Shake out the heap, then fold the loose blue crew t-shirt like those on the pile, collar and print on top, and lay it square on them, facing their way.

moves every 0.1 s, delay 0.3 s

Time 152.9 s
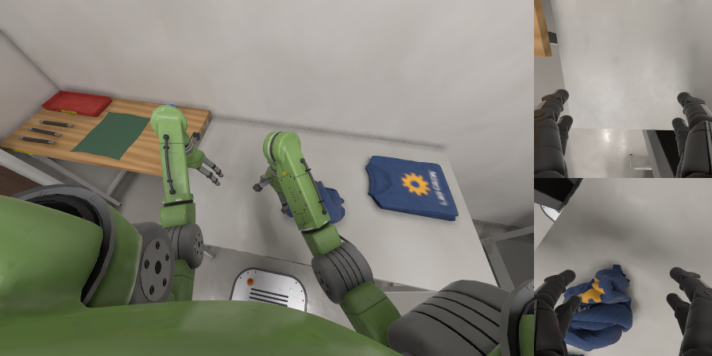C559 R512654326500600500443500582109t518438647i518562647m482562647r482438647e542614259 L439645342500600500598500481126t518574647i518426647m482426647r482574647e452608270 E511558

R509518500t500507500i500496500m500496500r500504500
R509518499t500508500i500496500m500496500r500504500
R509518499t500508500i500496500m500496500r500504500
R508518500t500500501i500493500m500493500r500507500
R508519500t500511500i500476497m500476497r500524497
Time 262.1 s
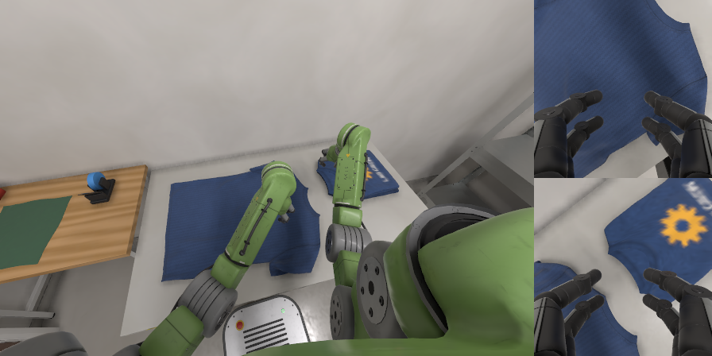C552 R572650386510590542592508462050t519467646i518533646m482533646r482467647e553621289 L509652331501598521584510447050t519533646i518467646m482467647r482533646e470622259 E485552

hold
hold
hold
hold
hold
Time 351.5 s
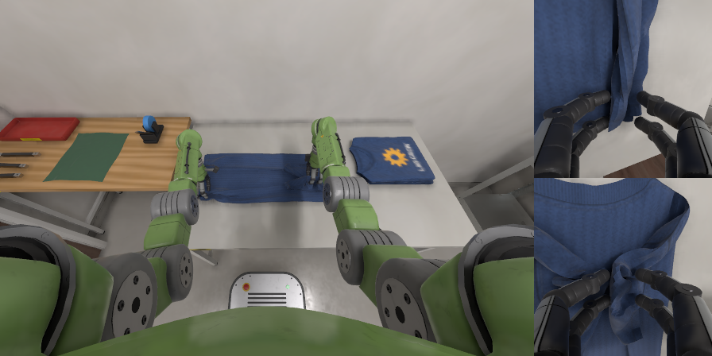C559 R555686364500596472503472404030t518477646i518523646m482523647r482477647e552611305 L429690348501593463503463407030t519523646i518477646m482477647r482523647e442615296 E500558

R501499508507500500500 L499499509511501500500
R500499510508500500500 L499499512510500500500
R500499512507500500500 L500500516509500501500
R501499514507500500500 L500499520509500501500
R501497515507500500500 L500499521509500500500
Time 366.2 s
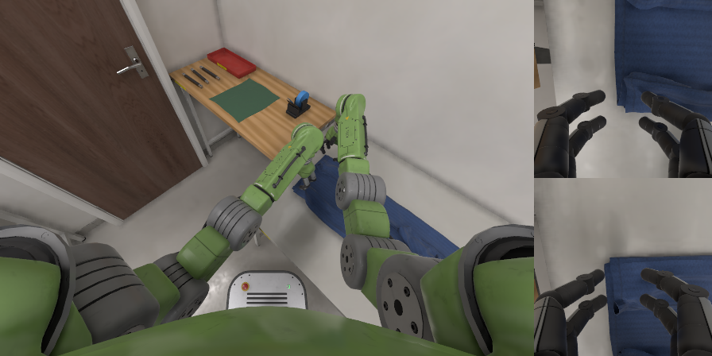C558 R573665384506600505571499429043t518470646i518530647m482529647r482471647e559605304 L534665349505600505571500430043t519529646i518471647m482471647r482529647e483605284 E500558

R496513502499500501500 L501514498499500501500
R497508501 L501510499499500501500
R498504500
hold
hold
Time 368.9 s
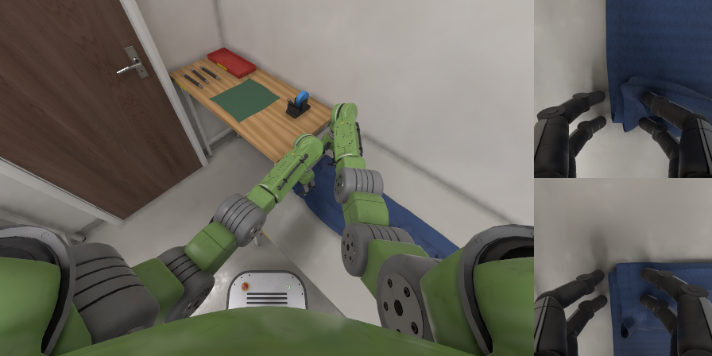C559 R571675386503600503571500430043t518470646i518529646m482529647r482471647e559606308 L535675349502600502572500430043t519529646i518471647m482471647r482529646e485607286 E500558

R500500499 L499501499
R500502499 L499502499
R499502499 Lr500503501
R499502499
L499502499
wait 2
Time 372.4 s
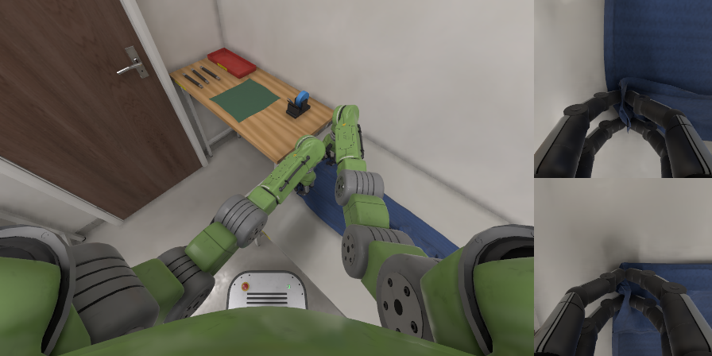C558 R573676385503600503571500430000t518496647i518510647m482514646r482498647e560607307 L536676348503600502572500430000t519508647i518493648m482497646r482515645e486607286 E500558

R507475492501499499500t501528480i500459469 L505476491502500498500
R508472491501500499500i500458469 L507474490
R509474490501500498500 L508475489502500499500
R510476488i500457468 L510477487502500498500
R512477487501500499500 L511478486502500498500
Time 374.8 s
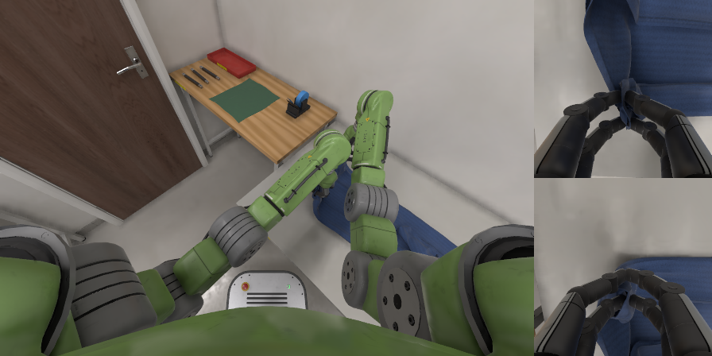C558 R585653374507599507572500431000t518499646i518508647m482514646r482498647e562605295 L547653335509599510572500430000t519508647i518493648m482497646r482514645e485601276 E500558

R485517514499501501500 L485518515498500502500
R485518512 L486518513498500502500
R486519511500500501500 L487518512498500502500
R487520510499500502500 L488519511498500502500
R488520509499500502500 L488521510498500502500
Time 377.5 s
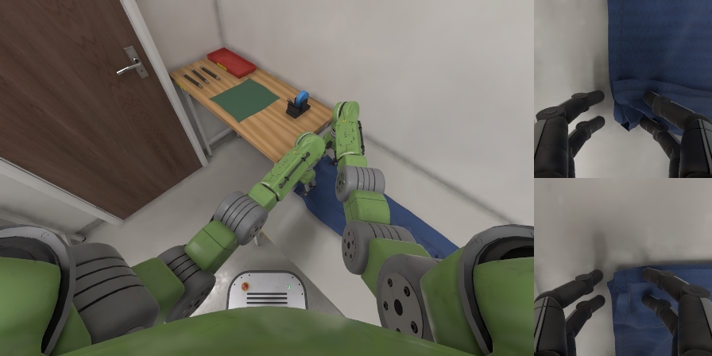C559 R572674386501600501572500430046t518469647i518531646m482532646r482468647e560605309 L535674348501600501572500430038t519528646i518474646m482474646r482525646e486604287 E500558

R498493500 L498494500i500487503
R498489500 L498490500
R498486499 L498487499e500499501
R499488499 L498488499
R499493498
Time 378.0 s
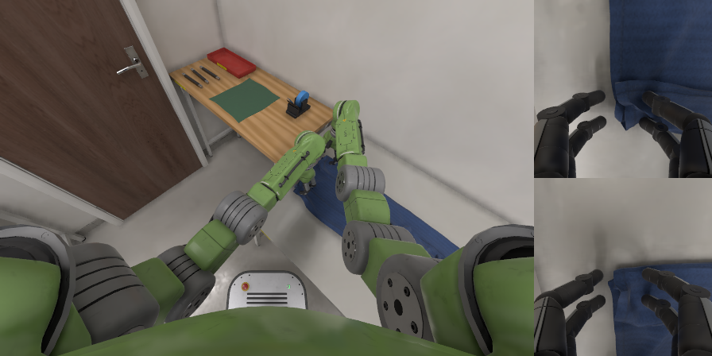C559 R571672386501600501572500430046t518469647i518531646m482531646r482469647e559604309 L535672348501600501572500430045t519531647i518470647m482470647r482531647e486604287 E500558

hold
hold
hold
R499499499
hold
L499498499
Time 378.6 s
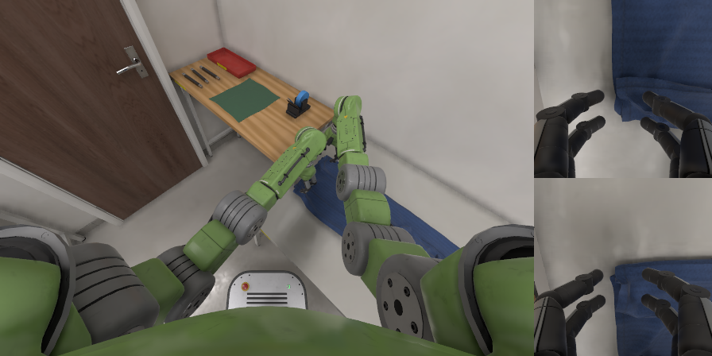C559 R571669386501600501572500430046t518469647i518531646m482531646r482469647e559603309 L534669348501600501572500430046t519531647i518469647m482469647r482531647e486603287 E500558

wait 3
R500500497t500505500i500495500m500496500r500505500 L500501498t500495500i500505500m500504500r500495500
R500502496499500499500 L502502497499500499500t500492498i500512497m500512497r500488497
R500504494498500498500m500496500 L503504497498500498500t500499500i500502500m500502500r500498500
R500505492497500498500t500507498i500490498m500489498r500511498 L503506497498499498500t500496499i500506499m500505499r500495499
R500506491497500498500t500501500i500499500m500498500r500501500 L503508496497499498500t500501501i500497501m500497501r500502501
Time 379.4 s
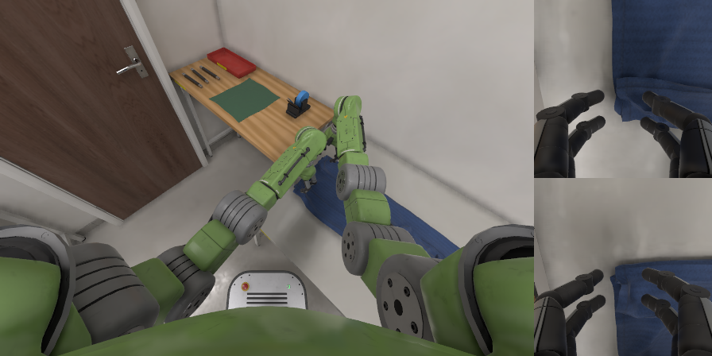C559 R571669386501600501572500430041t518472647i518529646m482530646r482471647e559604308 L535669348501600501572500430041t519528647i518472647m482471646r482529647e486603287 E500558

R501505492498500498500t500499500 L503507496497500498500
R500504493498500499500t500497501i500504501 L502505496m500498501r500502501
R500502495 L502503497499500499500
R500501496499500499500
hold
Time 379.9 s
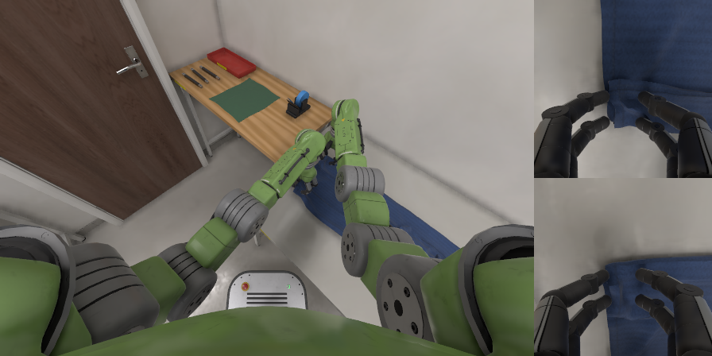C559 R572672382505600496571494430033t518475646i518525646m482525646r482475646e559605308 L537672347504600496572494431035t519526646i518475646m482474646r482525646e487604288 E500558

hold
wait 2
R499500499 L499501498
R499502499 L499503498
R498503499 L498504499
R498503499 L498503499
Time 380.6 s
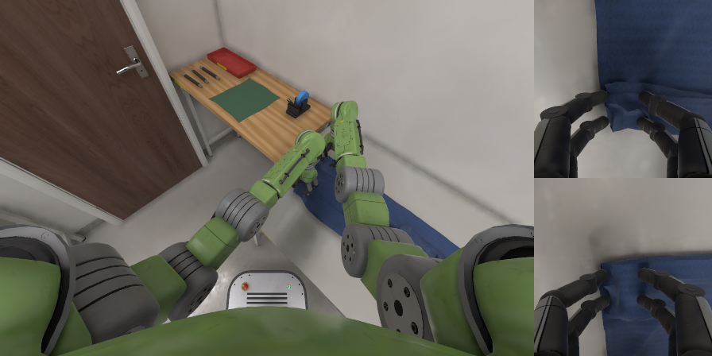C559 R572673382505600495571493430036t518474647i518526646m482525646r482474646e559605308 L538673346505600495572493431036t519526647i518474646m482474647r482526647e487604288 E500558

R499503499 L499503499
R499503499 L499504499
R499503498 L499504499
R499503498 L498505499r500501500
R499504499 L498506498
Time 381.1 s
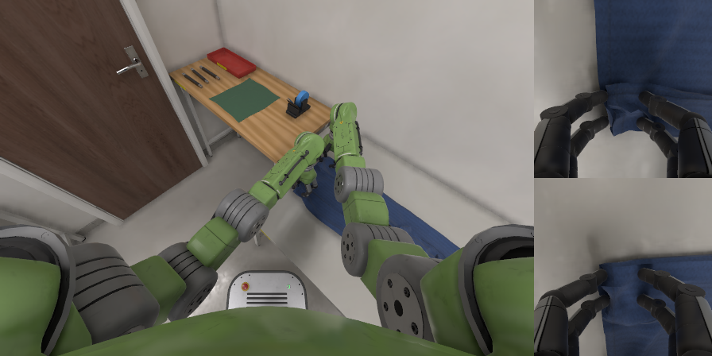C559 R572675382505600495571493430036t518474647i518526646m482525646r482474646e559605308 L537675346505600495572493431036t519526647i518474646m482474647r482526647e487604288 E500558

R499505499 L498507498
R499499499 L499500499r500501501
R500499498r500498501 L499499499
Rt500499500 Li500500501
Rt500499500
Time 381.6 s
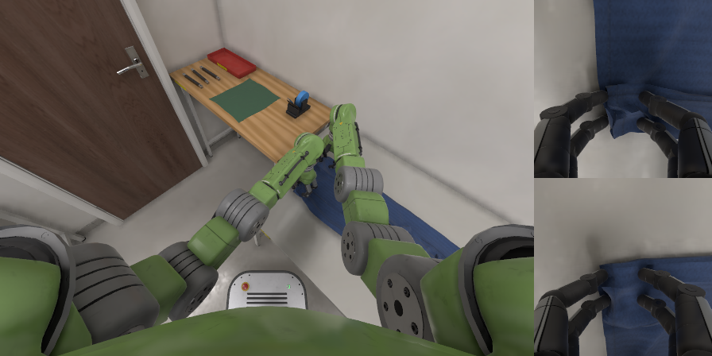C558 R572676383505600496571493430035t518475646i518526646m482526646r482475646e559605309 L538676347506600496572493431036t519526647i518474646m482474647r482526646e487605290 E500558

Lr500500501
Rt501499500
L499502498
R499502498 L499503498
R499503498 L499504498r500501501
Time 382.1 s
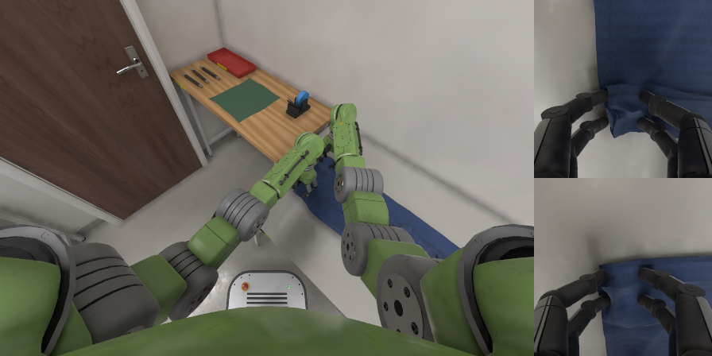C558 R572676382505600495571493430036t519474646i518526646m482526646r482474647e559605308 L538675347505600495572493431036t519526647i518474647m482474647r482526647e487604289 E500558

L499505498
R500503498t499499501
R500504498r500498501
Rm500501501 L498506498i500499500
hold
Lr500502501
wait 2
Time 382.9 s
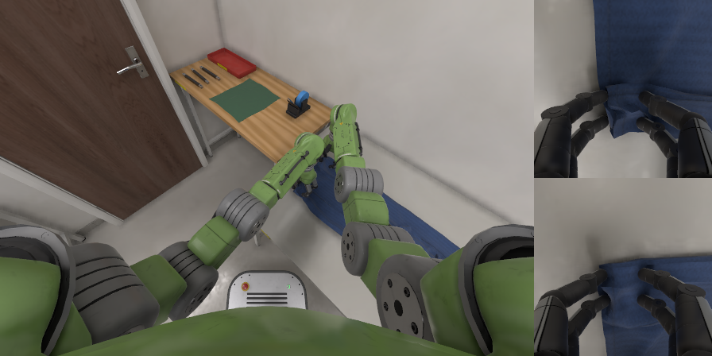C558 R572676382505600496571494430036t518474647i518526646m482526647r482474646e559606309 L538676347506600495572493431036t519526647i518474646m482474647r482526647e487604289 E500558

Rt500502501i500498501m500497500r500501501 L499505498t500498500i500501500m500502500r500499500
Rt500505500i500495500m500494500r500504500 Lt500495500i500504500m500505500r500495500
R500505498t500506500r500505500 L499506498
Rt500506500i500494500m500494500r500505500 Lt500495500i500504500m500505500
Rt500506500i500495500m500494500r500504501 Lt500495500i500504500m500505500r500501500
Rt500505500i500494500m500494500r500504501 Lt500495500m500505500
Rt500506499i500494499m500493499r500505500 Lt500495500i500504501m500505500
Rt500505500i500494500m500493499r500505500 Lt500494500m500505500r500502501
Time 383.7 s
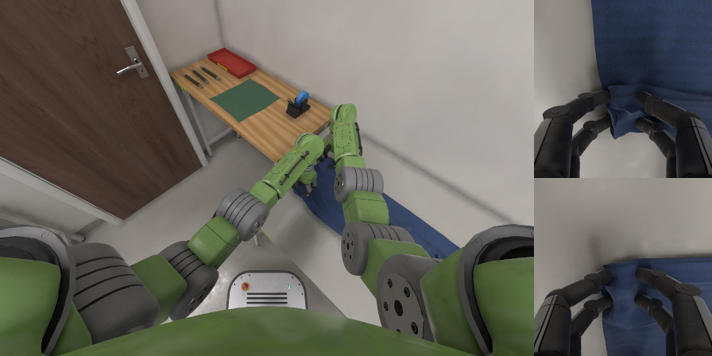C558 R572676383505600496571493430024t518481647i518521647m482521647r482479646e559606309 L538676347506600495572493431027t519521647i518478646m482479647r482524646e487604290 E500558

Rt500505500i500494500m500493499r500505500 Lt500494500i500504501m500505500
Rt500505500i500494500r500505500 Lt500494499i500505500m500506500
Rt500505500i500493500m500494500r500505500 Lt500499499i500505500m500506500
Rt500506500i500493500m500498500r500506500 Li500505500m500506500
Rt500506500i500498499m500499499r500506500 Li500505500m500506499
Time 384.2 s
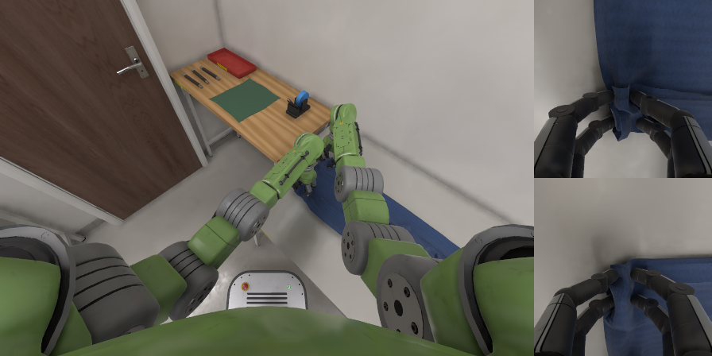C558 R573676383505600495571493430012t518488647i518516647m482516647r482485647e559605310 L538676347506600496572493431017t519515647i518483647m482486647r482525646e487605290 E500558

Rt500507499r500507499 Li500505500m500506499
R499505498t500508499r500507499 Li500505500m500506500
Rt500502499r500507499 Lt500499500i500505500m500505500r500502501
Ri500497499m500498499r500507499 Li500506500m500506500
Rr500507499 Li500506500
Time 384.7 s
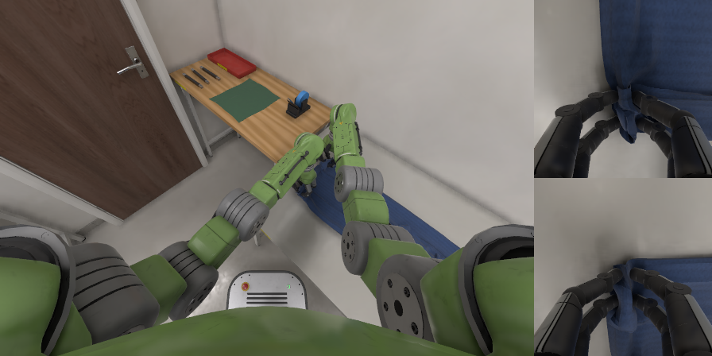C558 R573676383506600496571493430006t518493648i518516648m482517647r482489647e559605310 L538676347506600496572493431013t519516647i518488647m482493647r482526646e487605290 E500558

Rm500499499r500504499 Li500502499m500502499
Rt500513494i500482493m500483494r500516492 Lt500487495i500517492m500516491r500485496
Rt500524486i500466482m500467483r500531479 Lt500475488i500532480m500531478r500468487
Rt500531478i500456470m500457472r500540467 Lt500467480i500541468m500539466r500457477
R499504498 Lt500469481i500538470m500536468r500460479
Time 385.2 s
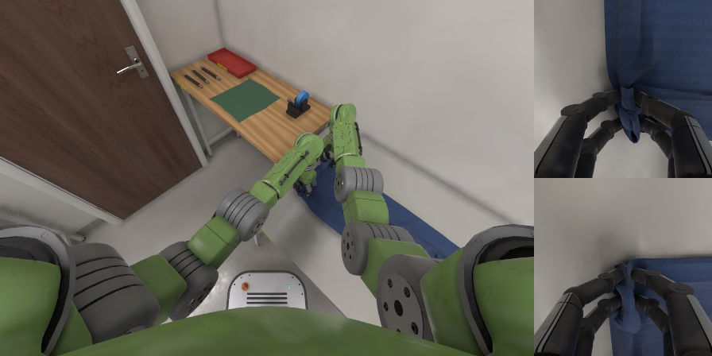C558 R573676382506600496571493430006t518494647i518516647m482518647r482494648e559605309 L538676347506600496572493431010t519517647i518491647m482498647r482526646e487605289 E500558

R499505498 Lm500536469
Rm500460474r500539469 Lt500470482
hold
hold
hold
L498505498
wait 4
R500505498
L498506498
hold
L498505498
hold
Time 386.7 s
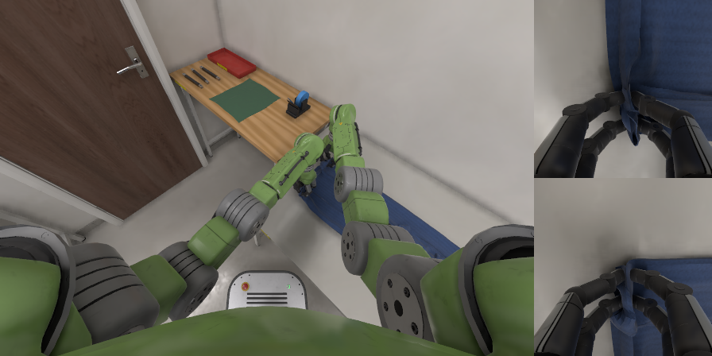C558 R573676383506600496571493430001t518497646i518514646m482514645r482497645e559606309 L538676347506600496572493431002t519513646i518496644m482503644r482521644e487605290 E500558

hold
hold
Li500537472
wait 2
R501500497501500501500 L499500497501500501500
R502494495 L501495495502500501500
R504485493503500501500 L504487493503501501500
R506477492504500501500 L505480491505501501500
R508475490504500501500 L506476489506500501500
R508476490504500501500 L507477489505500500500
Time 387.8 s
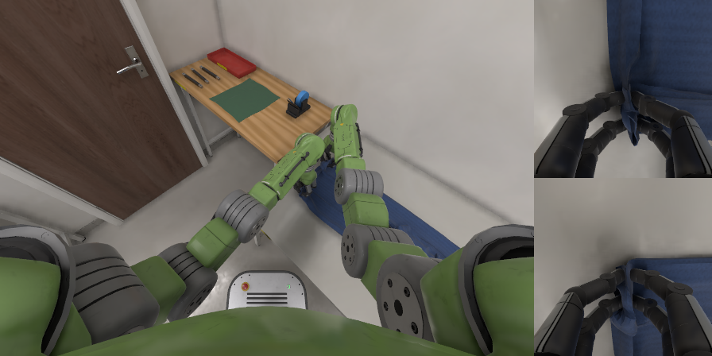C559 R573675381505600497572494430001t518497646i518514646m482514645r482497645e559607305 L538674345505600497572494431001t519513646i518496644m482503644r482521644e487604286 E500558

R508478490503500500500 L508478489504500499500
R509479490 L508480489503500499500
R510480490501500499500 L509481488502500498500
R511480489 L510481487502500498500
R512481486500500499500 L510481486502500498500
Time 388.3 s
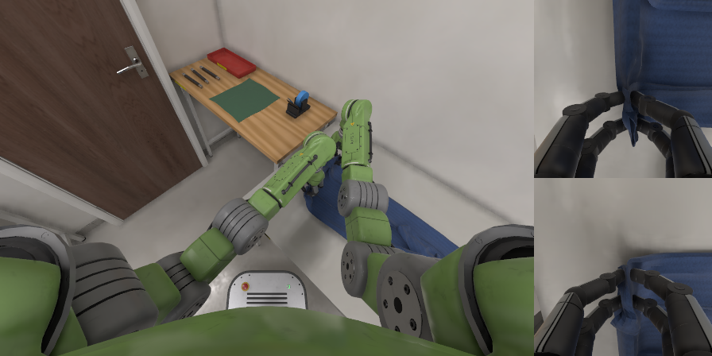C558 R577663377504600504572500430001t518497646i518514646m482514645r482497645e561608298 L542663341505600506571501430001t519513646i518496644m482503644r482521644e486603280 E500558

R513481486500500499500 L510481485502500498500
R510485488501500499500 L508486487501500498500
R507489491 L507490490501500499500
R504495495 L503495495
hold
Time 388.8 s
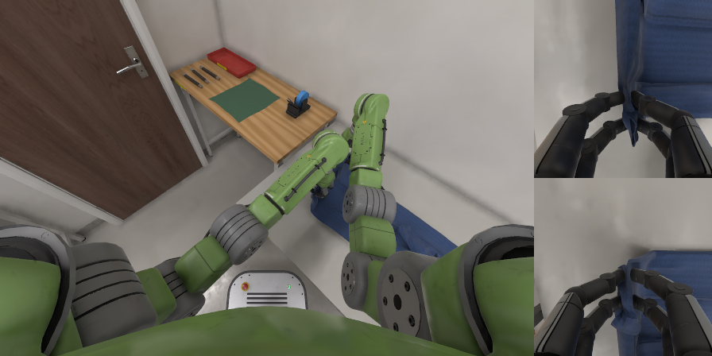C558 R584653371505600506572500430001t518497646i518514646m482514645r482497645e562606293 L548653335509599510571501430001t519513646i518496644m482503644r482521644e486600275 E500558

L499500499500500499500
hold
hold
hold
hold
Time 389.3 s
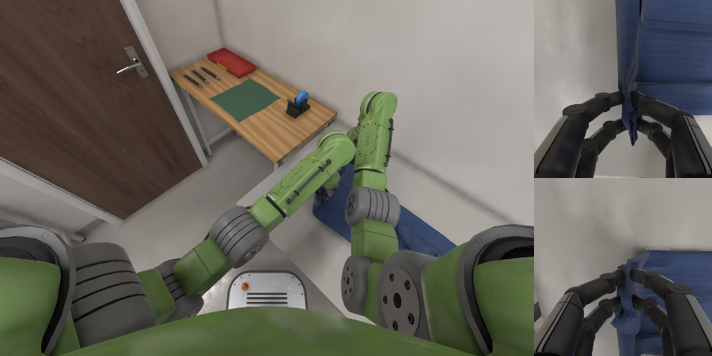C558 R585652369505600506572500430001t518497646i518514646m482514645r482497645e563606292 L549652333510599511572500430001t519513646i518496644m482503644r482521644e486600275 E500558

R499499499
hold
hold
hold
hold
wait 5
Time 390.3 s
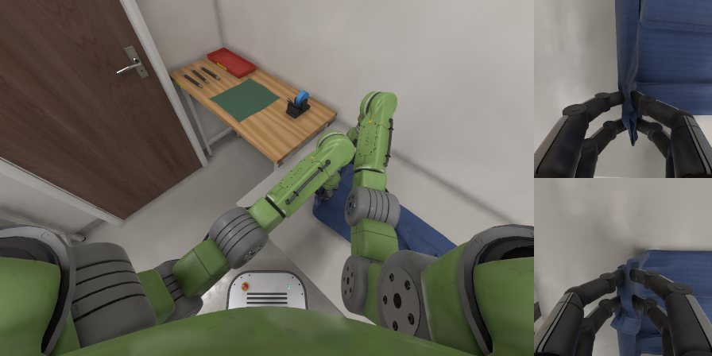C558 R585652369505600506572500430001t518497646i518514646m482514645r482497645e563606292 L550652333510599511572500430001t519513646i518496644m482503644r482521644e486600275 E500558

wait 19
B499499500
B495495500
B488488500
B481481500
B474475500
B468469500
B462463500
B458458500
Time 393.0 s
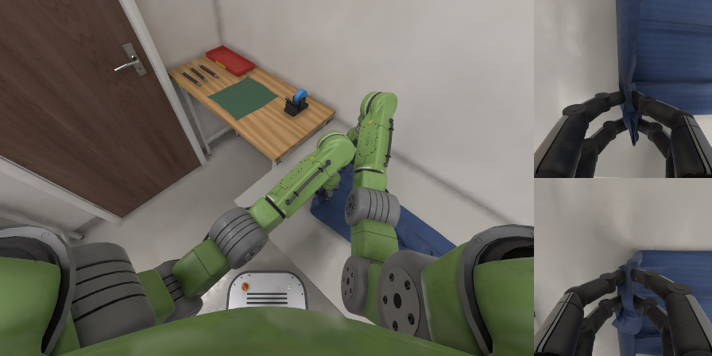C559 R586652368506600505572500430001t518497646i518514646m482514645r482497645e564606291 L550652332511599510571499430001t519513646i518496644m482503644r482521644e488600273 E500558

B454455500
B452452500
B450451500
B450450500
B450451500
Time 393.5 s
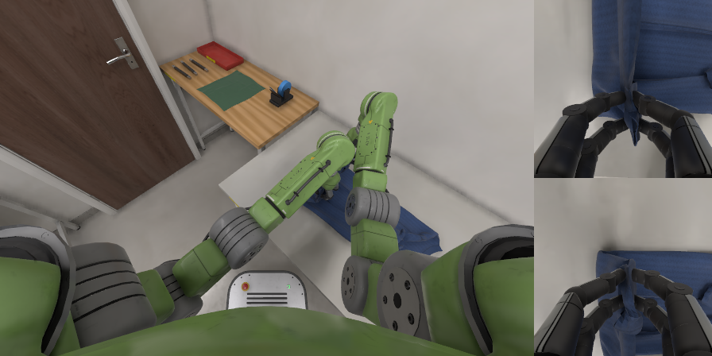C559 R586652369505600506572500430001t518497646i518514646m482514645r482497645e563606292 L550652333510599511571500430001t519513646i518496644m482503644r482521644e487600274 E500558

B452452500
B454455500
B458458500
B462463500
B468468500
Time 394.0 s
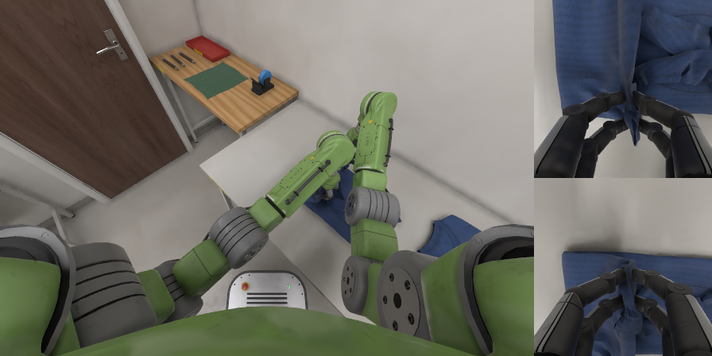C558 R585652370505600506572500430001t518497646i518514646m482514645r482497645e565606291 L549652333510599511572500430001t519513646i518496644m482503644r482521644e488600273 E500558

B474474500
B480481500
B487488500
B494494500
hold
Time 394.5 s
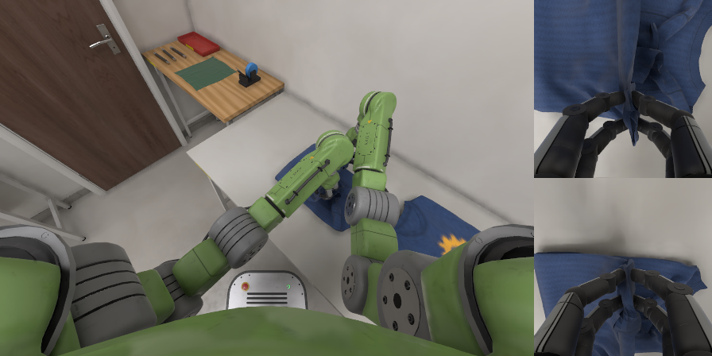C558 R584652370505600506572501430001t518497646i518514646m482514645r482497645e562606293 L549652334510599511572500430001t519513646i518496644m482503644r482521644e486600275 E500558

hold
L499499499
hold
hold
hold
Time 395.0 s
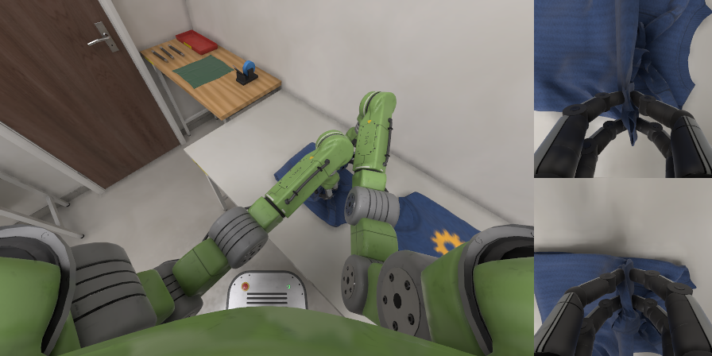C559 R585652369505600506572500430001t518497646i518514646m482514645r482497645e563606292 L549652333510599510572500430001t519513646i518496644m482503644r482521644e486600275 E500558

hold
hold
hold
hold
hold
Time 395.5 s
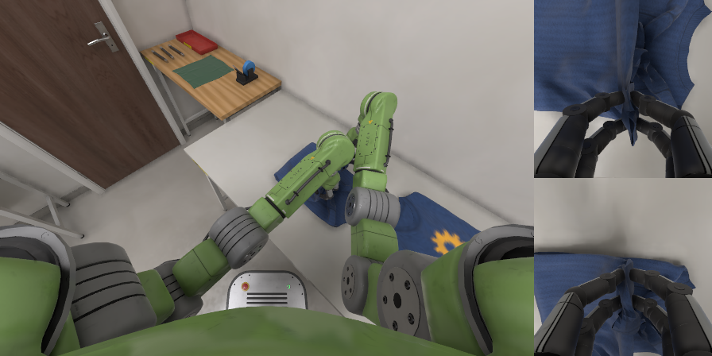C558 R585652369505600506572500430001t518497646i518514646m482514645r482497645e563606293 L549652333510599511571500430001t519513646i518496644m482503644r482521644e486600275 E500558

R502501496501500501500 L502501495
R504504493501500503500 L504504493501500500500
R507508490502500505500 L506509490502500499500
R509511488503499507500 L508511488503499499500
R509513487503499507500 L509513487503499499500
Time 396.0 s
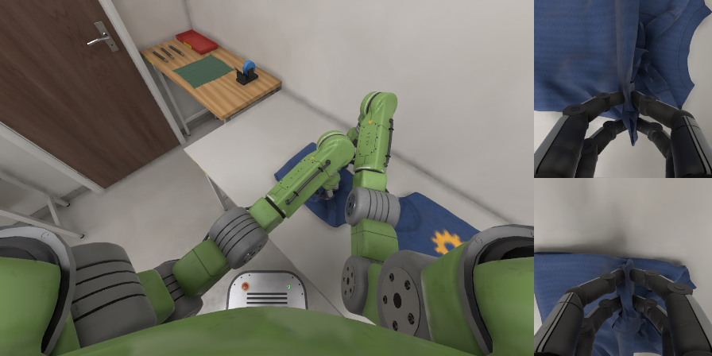C558 R586652369505600506572501430001t518497646i518514646m482514645r482497645e563606292 L550652332510599511572500430001t519513646i518496644m482503644r482521644e486600274 E500558

R509513488503500507500 L508514488503499499500
R508514489503500507500 L507514489503500499500
R507514490503500507500i500458472 L507514490503500500500
R507515490502500506500 L506515490
R507516490502500506500 L506516491500499501500
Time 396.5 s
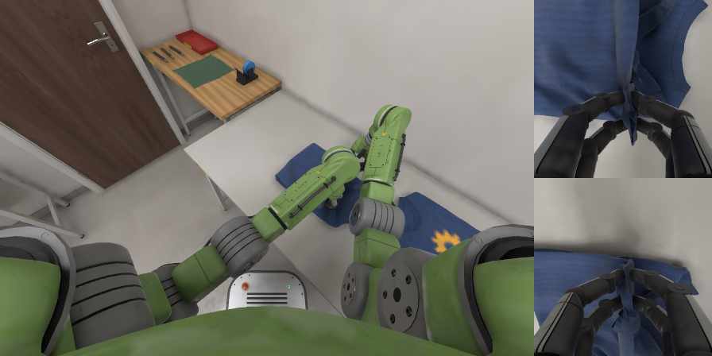C558 R590659363492599511571513431001t518497646i518514646m482514645r482497645e567612285 L555659327511598515572502431001t519513646i518496644m482503644r482521644e486605270 E500558

R506516491503500505500 L505516492500500502500
R505516492503500505500 L505516493500500502500
R504513493502500504500 L503513494500500502500
R503510495502500503500 L502509496
L500506497
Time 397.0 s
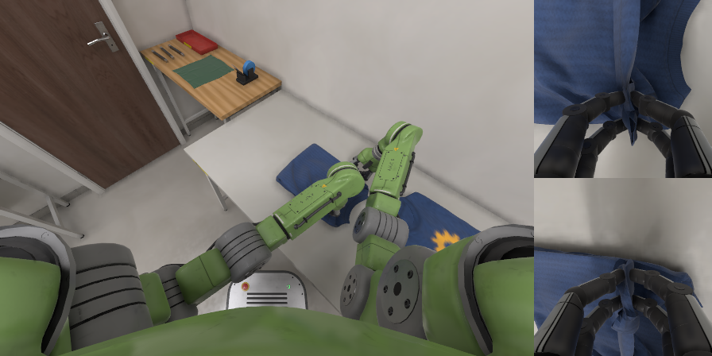C558 R593667359482597515569523432001t518497646i518514646m482514645r482497646e570616282 L558667323509598517572505431001t519513646i518496644m482503644r482521644e488607269 E500558

R499501498
hold
hold
hold
hold
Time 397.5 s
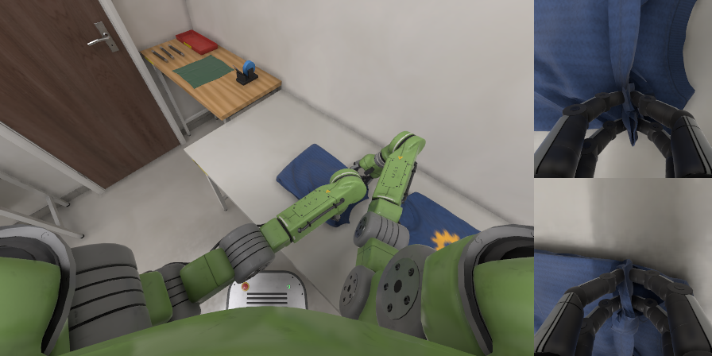C558 R595671357478596517568528432001t518496646i518514646m482514645r482497646e570619280 L559671322507598517572506431001t519513646i518496644m482503644r482521644e490608269 E500558

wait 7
Rt500528481i500460474m500462476r500537471 Lt499472484i500535474m500534472r500463481
Rt500514490i500474486m500475488r500521485 Lt499483491i500520487m500517486r500474490
Rt500492499i500497498m500497499r500495498 Lt500500499i500495499m500489499r500492499
Rt500482501i500509501m500509502r500482501 Lt500509501i500482502m500476502r500502502
Rt500481501i500512502m500511502r500481502 Lt500511501i500481502m500476502r500505503
Rt500486501m500512502r500483502 L499499499i500483502m500480502r500507503
Rt500496500i500504501m500504501r500493501 Lt500503501i500494501m500493501r500503501
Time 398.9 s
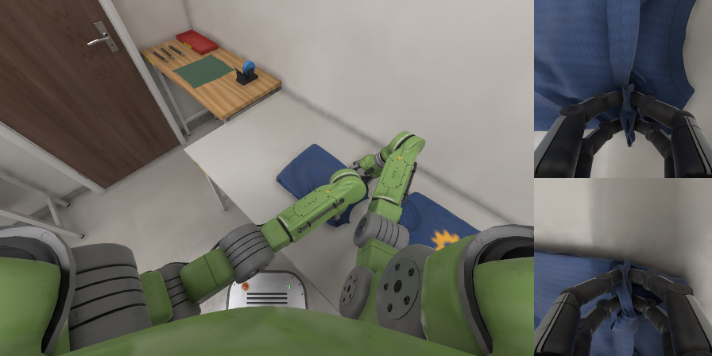C558 R595671357478596517568528432010t518488646i518513645m482514645r482490645e570619280 L559671322508598517572506431010t519515645i518490644m482492644r482517644e490608269 E500558

Rt500501500r500499500 Lm500500501
Rt500501500i500499500m500499500 Lt500497499i500505499m500505499r500494498
Rt500506498i500491497m500491497r500509497 Lt500491497i500513496m500513496r500486496
Rt500510497i500485495m500485495r500515495 Lt500489497i500515495m500515495r500484495
Rt500507498i500489497m500489497r500511497 Lt500495499i500508498m500507498r500492498
